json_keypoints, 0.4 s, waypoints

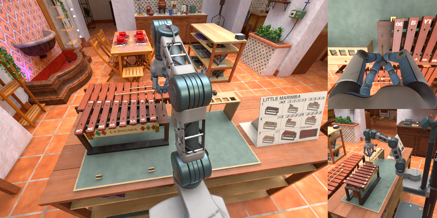R 582 82 333, 0 0 -100, 70 71 0, 17, tips 0 -16 157, 17 0 157, 0 21 157, -19 0 156. Base. Head -8 43. Camera 22 152 723, 73 -10 -68, -14 -99 0
{"arm": {"points": [581.9, 81.6, 453.2, 568.4, 68.6, 333.2, 594.6, 95.1, 333.2], "thumb": [0.0, -15.7, 156.5], "index": [17.5, 0.0, 156.6], "middle": [0.0, 20.5, 157.1], "ring": [-18.9, 0.0, 156.5]}, "base": [0.0, 0.0, 0.000], "head": [-0.138, 0.749]}

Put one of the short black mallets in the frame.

{"arm": {"points": [580.1, 80.3, 372.9, 572.0, 72.5, 252.9, 587.9, 88.6, 252.9], "thumb": [0.0, 1.4, 146.5], "index": [-9.2, 0.0, 139.6], "middle": [0.0, -9.4, 139.1], "ring": [8.7, 0.0, 139.5]}, "base": [0.1, 0.0, 0.000]}
